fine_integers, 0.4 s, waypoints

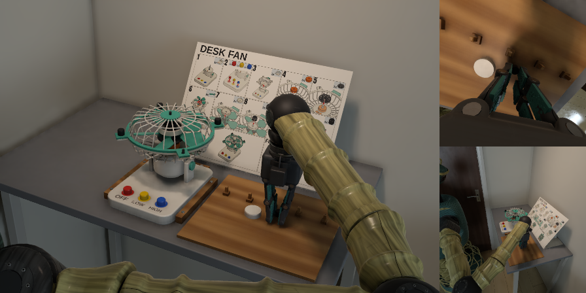R 566 -500 853, -1 0 -100, -5 -100 0, 14. Camera -397 -619 1543, 84 22 -49, 28 -96 4
56591,-49993,85324,31391,-859,-95,1427

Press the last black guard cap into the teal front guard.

55574,-44526,96702,31270,2787,-51,673
